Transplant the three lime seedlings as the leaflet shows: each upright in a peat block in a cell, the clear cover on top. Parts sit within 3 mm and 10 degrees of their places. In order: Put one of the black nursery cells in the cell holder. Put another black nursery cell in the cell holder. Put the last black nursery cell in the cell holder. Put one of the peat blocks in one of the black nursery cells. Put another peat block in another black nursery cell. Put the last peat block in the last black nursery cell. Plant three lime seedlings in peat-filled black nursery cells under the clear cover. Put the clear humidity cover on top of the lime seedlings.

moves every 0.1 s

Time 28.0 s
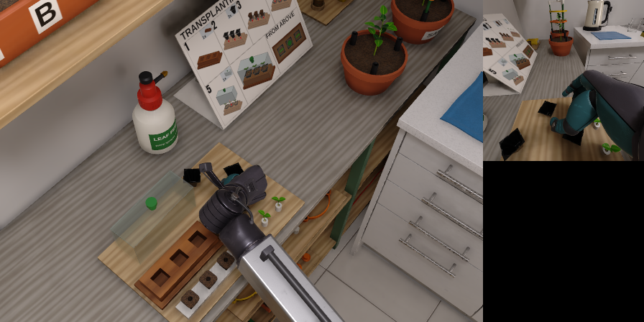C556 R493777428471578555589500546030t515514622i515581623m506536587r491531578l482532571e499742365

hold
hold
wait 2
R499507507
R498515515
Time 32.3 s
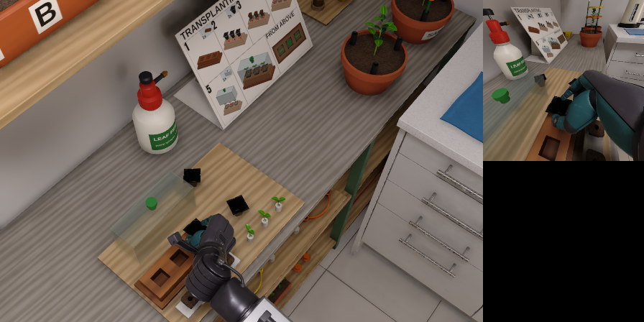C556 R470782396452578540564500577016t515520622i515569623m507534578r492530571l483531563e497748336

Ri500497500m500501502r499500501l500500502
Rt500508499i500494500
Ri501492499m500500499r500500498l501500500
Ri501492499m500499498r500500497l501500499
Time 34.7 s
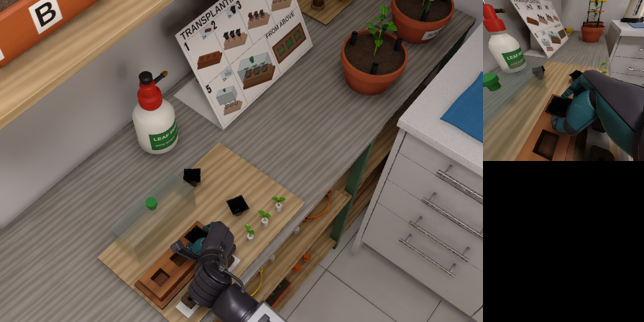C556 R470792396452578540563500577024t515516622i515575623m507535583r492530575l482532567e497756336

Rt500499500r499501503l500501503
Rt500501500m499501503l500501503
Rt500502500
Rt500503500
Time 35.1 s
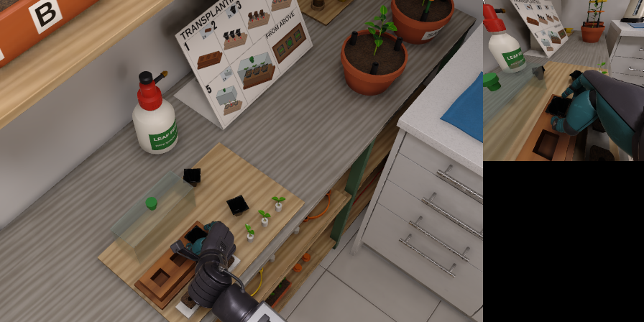C556 R470792396452578540563500577025t515516622i515577623m506536586r491531578l481532570e497756336

Rm500500501
Rt500501500l501500501
hold
R499499500t500496500i500504500
R499494499
R500488499500499500500i500503500
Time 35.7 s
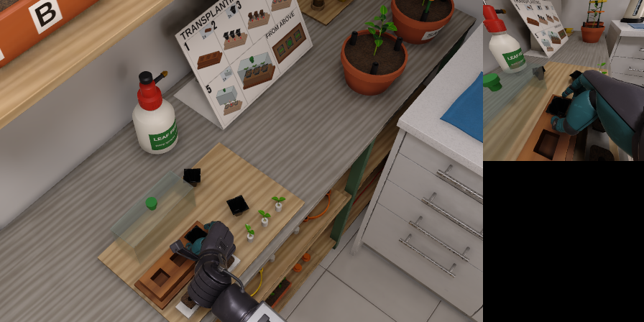C556 R470791396452578540563500577028t515515622i515580623m506536587r491531578l482532570e497755336

R504481504499494499500
R509479509499489499500
R514486513499484499500
R516494515500481499500
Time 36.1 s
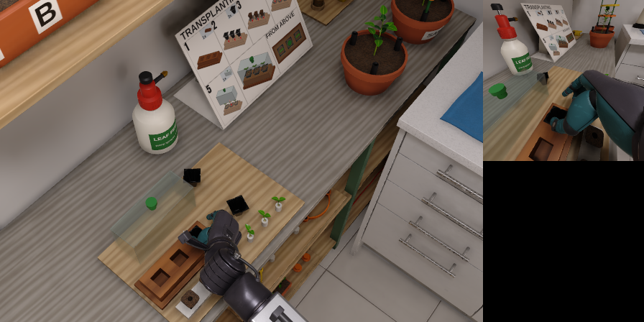C556 R473784398448579532552500586030t515514622i515581623m506536587r491531578l482532570e505749339

R517498516500481499500
R517500516499481499500
R517502516499481499500
R516502516500481499500
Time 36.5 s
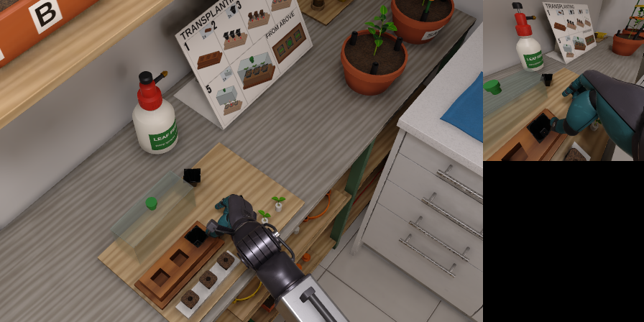C556 R480784404443580515526500597030t515514622i515581623m506536587r491531578l482532570e519748349

R516501516500480499500
R516501516500480498500
R517501517500481498500
R516502516500481498500
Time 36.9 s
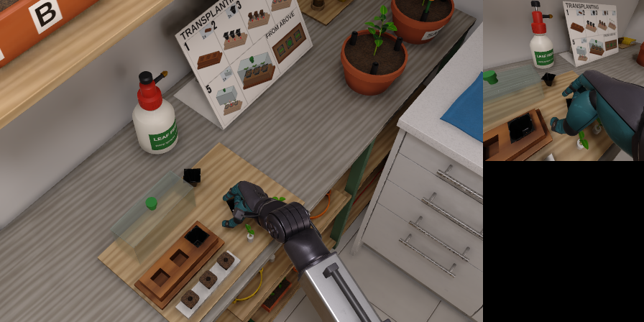C556 R487784410443582499498500600030t515514622i515581623m506536587r491531578l482532570e531748361

R516502516500481499500
R515502515500481499500
R514501515500482499500
R512501513501484498500
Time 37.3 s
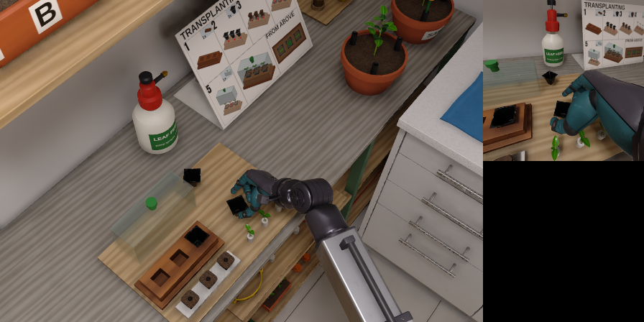C556 R494785416446583484471500596030t515514622i515581623m506536587r491531578l482532570e540748375

R509501509501488499500
R505500505500493499500
R502500503
hold
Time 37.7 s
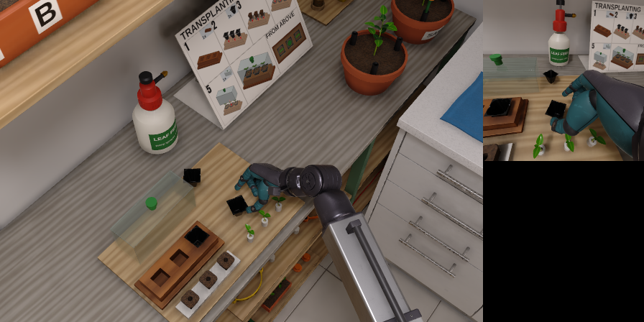C556 R497785418450584478460500592030t515514622i515581623m506536587r491531578l482532570e544747382

R500501500500500500500
hold
hold
R499501500
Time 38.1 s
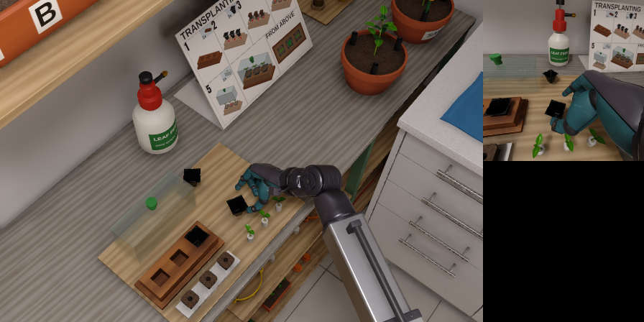C556 R497785419450584478460500592030t515514622i515581623m506536587r491531578l482532570e544747382

R495506501500499500500
R492512502500498500500
R491517503500498500500
R493518502
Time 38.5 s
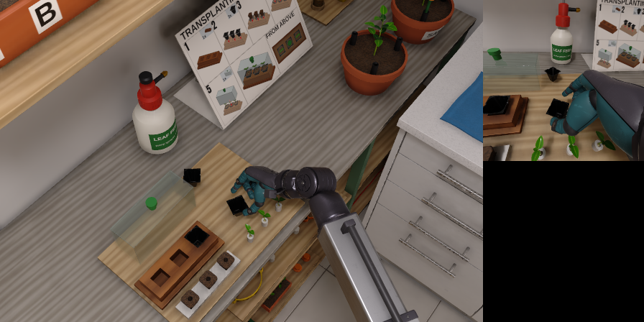C556 R494790419450584477458500591030t515514622i515581623m506536587r491531578l482532570e542751383

R495515501500499500500
R498510500
R499506500
hold
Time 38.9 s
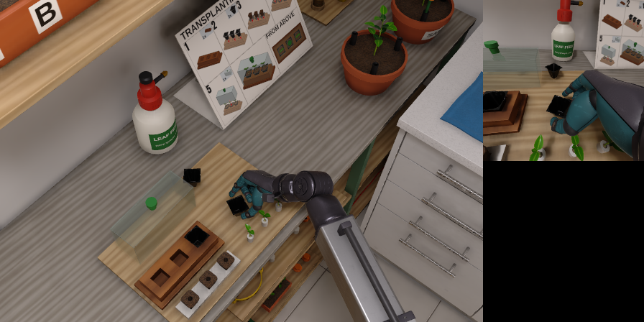C556 R493794419450584477457500590030t515514622i515581623m506536587r491531578l482532570e541755384

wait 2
Rt500503500
Rt500506500i499497500
Rt500510500i499493500
Rt500508500i500492500
hold
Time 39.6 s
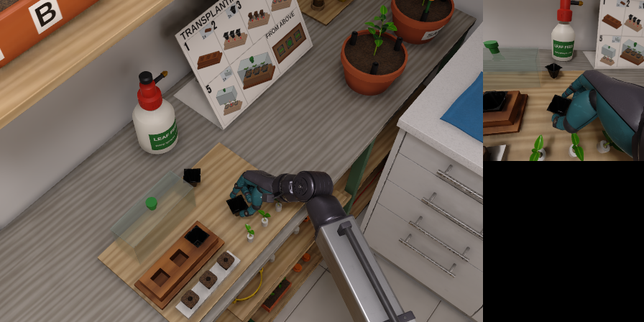C556 R493794419450584477457500590021t515521622i515577623m506536587r491531578l482532570e541755384

Rt500498500i500495500
Rt500497499i500490499m500500499r500500498l501500499
Rt501499499i501489499m500498496r500499496l501499496
R500494501t501505499i501489499
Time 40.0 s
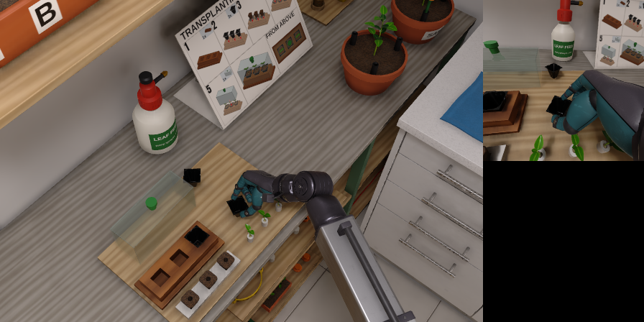C556 R493794419450584477457500590019t515519622i515570623m506536586r491531577l482532569e541755384

R500482501m500498496r500499496l501499496
R498470498500502500500m500498496r500499496l501500496
R494462493500506500500t500506499m500498496r500499496
R489465487500510500500t500505499i500495499m500499496r500499496
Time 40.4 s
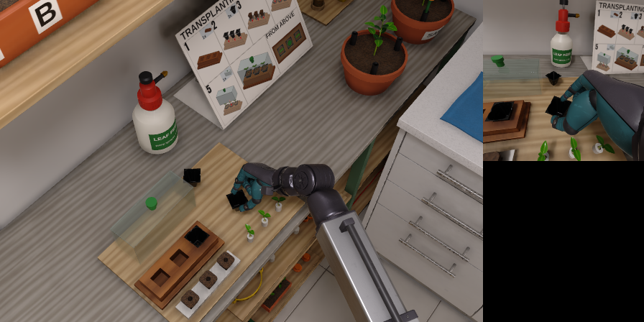C556 R492783418450584479461500592017t515518622i515566623m506533581r491530572l482531563e540746382

R484477482500514500500t500504499i500496499m500500498r500500497l501500500
R482489480499518500500t500503500i500497500m500501500r500500499l501500502
R481496479500519500500m500501502r500501501l501500503
R481498479500518500500t501507499i501495499m500501501
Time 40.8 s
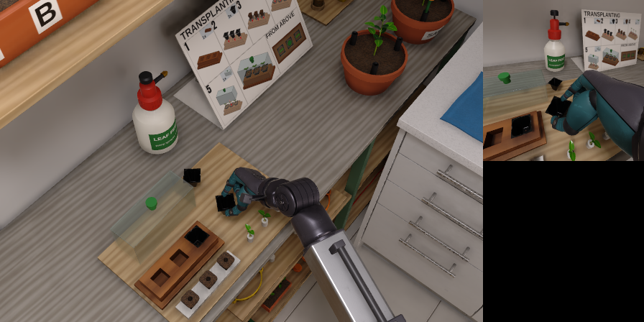C556 R485777411446584491484500599018t515517622i515567623m506533579r492530572l483531563e531740367

R481500479500518500500t501509498i501494499m500500499r500500498l500500501
R481500479500518500500t501506499i501495499l500500499
R481500479500518500500t501507499m500500498r500499496
R481500479500519500500i501494499m500500498l501500499
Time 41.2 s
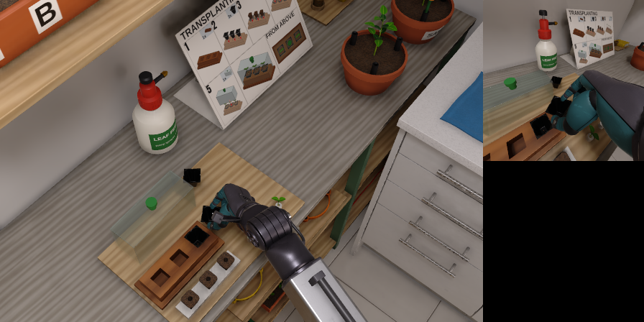C556 R478776402445583505510500600017t515518622i515567623m506534579r492530571l482531563e519740352

R481500480500519500500m500500498r500500497l501500499
R481500480500518499500m500499498r500500497
R481500480500518499500
R480501479500518500500
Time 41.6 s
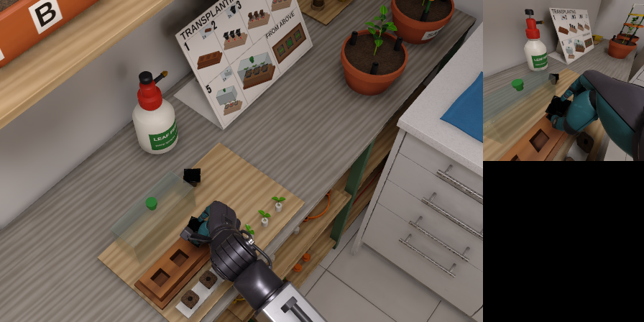C556 R470776394449584520536500593017t515518622i516567623m506533576r492529569l483531561e505740339

R480503479500518500500
R481505481499518500500
R483508483500517500500
R487511487500513500500
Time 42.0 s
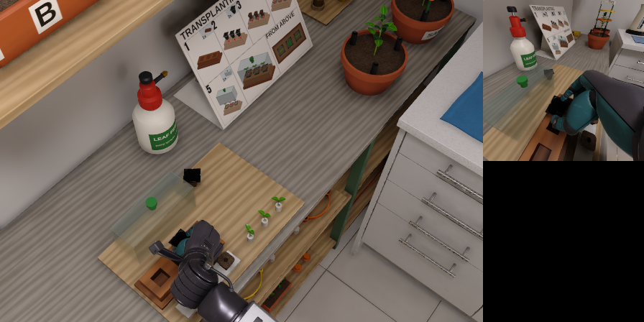C556 R462778386455583533559500581017t515518622i516567623m506533576r492529569l483531561e490742330

R492513492499507500500
R496511497499503500500
R498506500
hold
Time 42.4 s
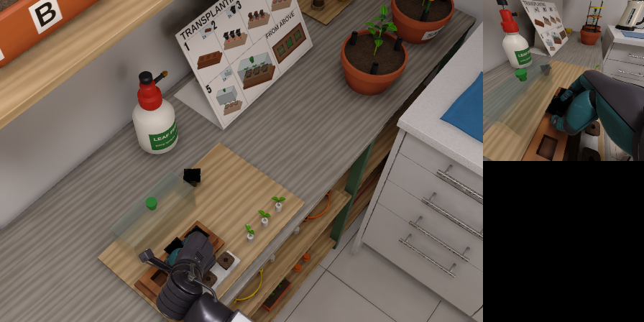C556 R460782384458583536565500576017t515518622i516567623m506533576r492529569l483531561e485745328

hold
hold
hold
R501506502500498499500
R501513503500497500500
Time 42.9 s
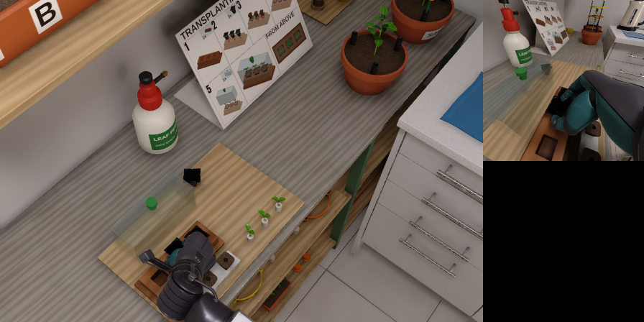C556 R460784384458584535563500578017t515518622i516567623m506533576r492529569l483531561e486746328

R501519502500498500500
R500520501
R500516501
R500512501
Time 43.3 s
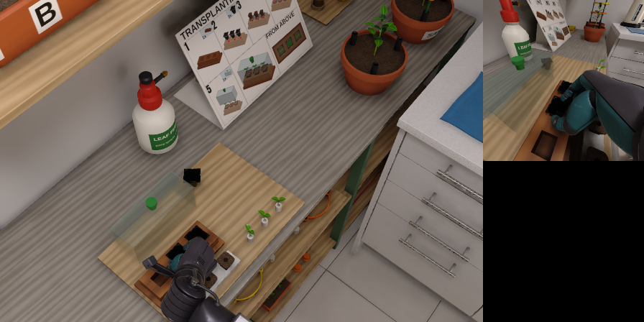C556 R460791385457584534562500578017t515518622i516567623m506533576r492529569l483531561e487752329

R500506501
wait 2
Rt500504500i500497500r500500499
Rt501500500i500499500r500500499
Rt500499500i500501500r499500500
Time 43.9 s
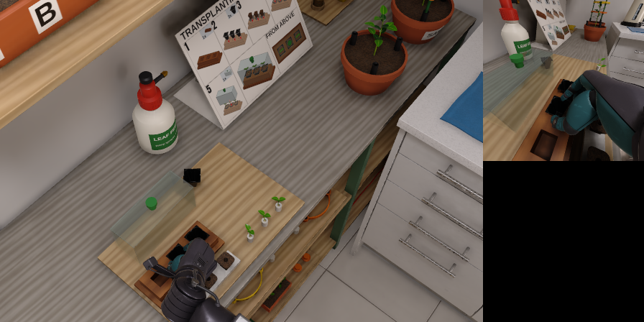C556 R460792385457584534562500578018t516518622i515567623m506533576r492529569l483531561e487753329

Rr499500500
Rt500499500i500501500r500500499
Rt500499500i500501500r500500499
Rt500497500i500503500
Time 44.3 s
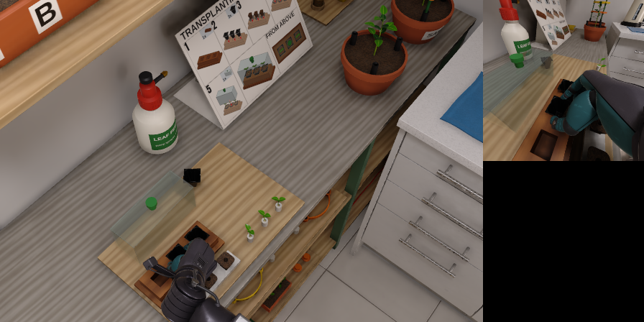C556 R460792385457584534562500578020t516516622i516569623m506533576r492529569l483531561e487753329

Rt500498500
Rt500499500i500505500m500501503r500500502l500500502
Rt499502500i499505500m500502505r500501503l500501506
Rt499503500i499505500m500502505r500502505
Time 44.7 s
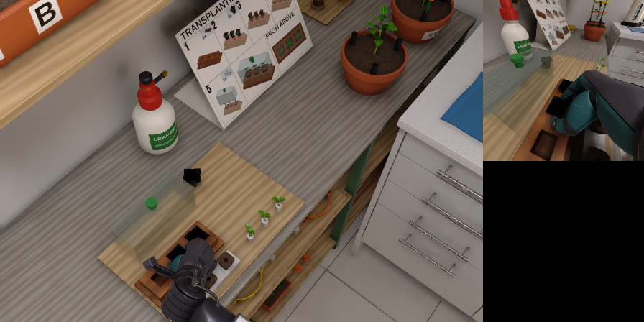C556 R460792385457584534562500578024t515515622i515574623m506534580r492530572l482531564e487753329

Rt499503500m500502505r500502504l500501506
Ri500502500r499501503
Rm500501503r499500502
Rt500501500m500501502r500500502l500501502
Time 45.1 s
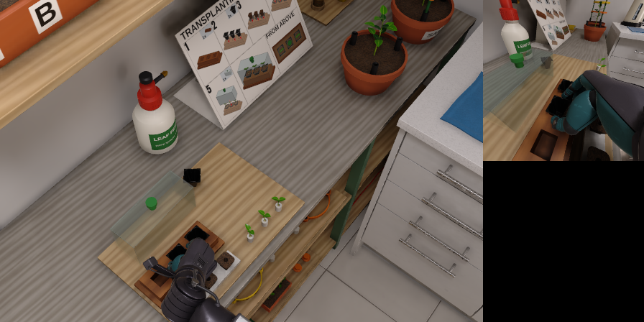C556 R460792385457584534562500578024t515517622i515576623m507536584r491531577l482532569e487753329

Rm500501502r500500501
Rm500500502
hold
hold
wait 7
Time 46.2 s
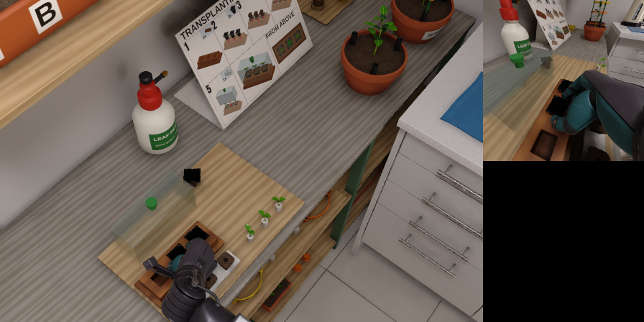C556 R460792385457584534562500578024t515518622i515576623m507536586r491531578l482532570e487753329

R499497499t500502500i500499500
R498492498t500498500i500502500
R498482502500498500500t500496500i500505500
R500474511500495501500m500500501l500500501
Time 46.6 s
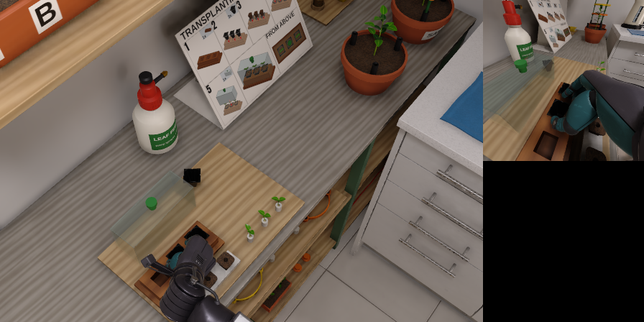C556 R460786385456584533561500580027t515516622i515579623m507536586r491531578l482532570e486750329

R504474527501490502500
R507478541501486502500
R508483548501484502500
R508485549502483503500
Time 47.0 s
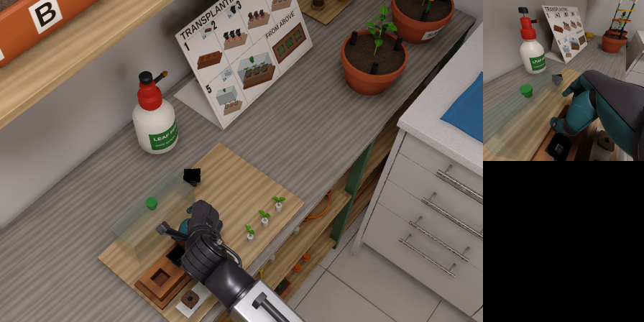C556 R462778401448582525544500590029t515514622i515581623m507536587r491531578l481532570e494742343

R508487549502482504500
R508487550502482504500
R507487551501482503500
R507489550501483503500
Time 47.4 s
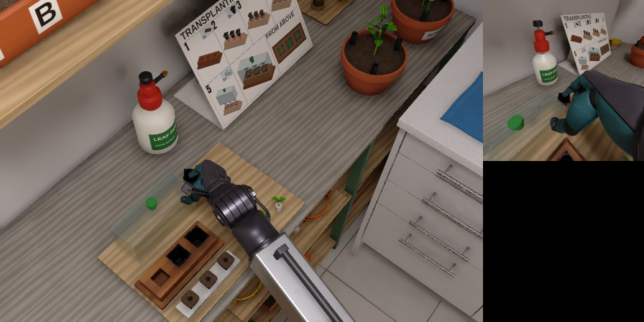C556 R465773419441580513522500598029t515514622i515581623m507536587r491531578l481532570e505739365

R507499548501483504500
R507512545501484504500
R505525533500489503500
R503533519500494502500
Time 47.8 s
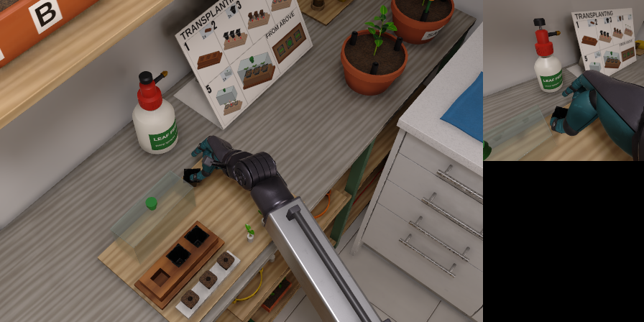C556 R467778437436577499500501600029t515514622i515581623m507536587r491531578l481532570e514743386

R501529507
R500518502
R499509500
hold
